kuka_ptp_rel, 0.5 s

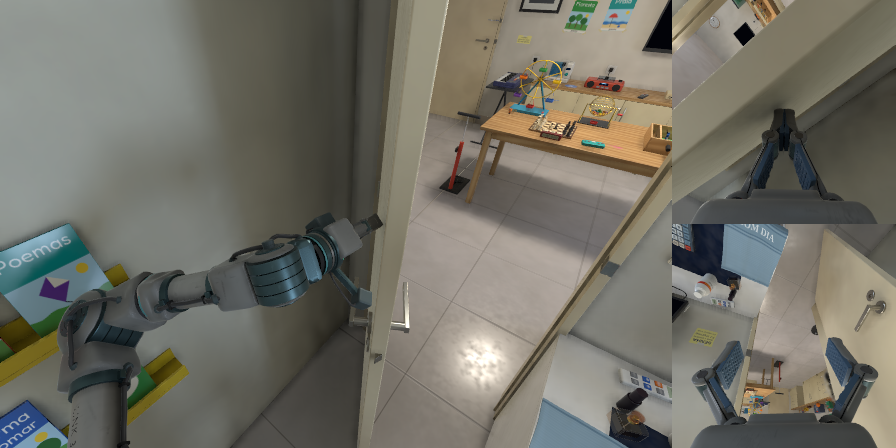R joints 150 70 -98 102 -70 115 -144, 360 -405 1382, 33 0 -95, 0 100 0, 96. L joints 100 40 -65 121 48 -66 111, 529 38 1393, 85 -48 -20, 17 62 -77, 0. Torso joints 423. Base. Head 11 38. Camera 78 16 1740, 77 15 -61, 19 -98 0

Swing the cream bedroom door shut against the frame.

R: PTP_REL {A1 0.08, A2 -0.17, A3 0.05, A4 -0.15, A5 0.07, A6 0.10, A7 0.04}
L: PTP_REL {A1 1.05, A2 -19.21, A3 -5.48, A4 -14.42, A5 -9.78, A6 -2.31, A7 4.65}
SET_torso({t1 -1.0})
